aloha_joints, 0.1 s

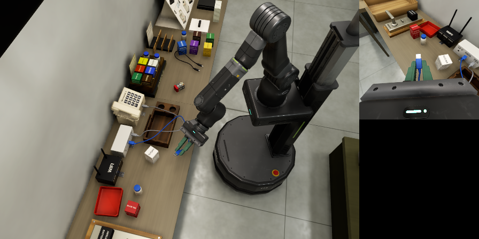R joints -28 35 94 108 6 61, 566 312 157, 66 45 -60, 62 -78 9, 14. Torso joints 465. Base. Camera 627 832 1253, -6 -52 -85, -99 11 0
[-0.482, 0.611, 1.640, 1.884, 0.099, 1.068, 0.12, 0.465, 0.000, 0.000, 0.000]

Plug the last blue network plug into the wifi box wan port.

[-0.566, 0.709, 1.493, 1.919, -0.081, 1.083, 0.04, 0.465, 0.000, 0.000, 0.000]
